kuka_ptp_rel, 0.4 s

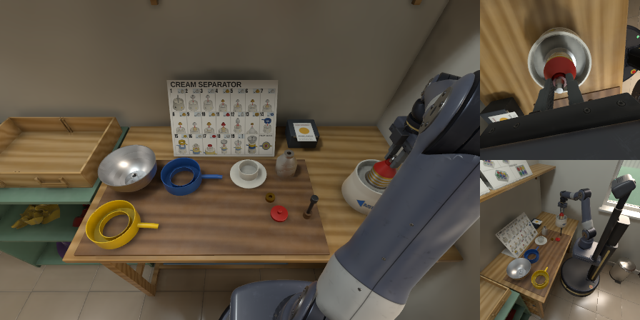R joints 37 34 70 0 76 -130, 457 -297 197, 0 1 -100, -100 -4 0, 23. Torso joints 436. Base. Head 0 48. Camera 20 153 680, 67 0 -74, 0 -100 0

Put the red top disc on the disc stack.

PTP_REL {A1 -0.07, A2 -0.08, A3 0.12, A4 0.04, A5 -0.03, A6 0.05}
GRIP(37.0)
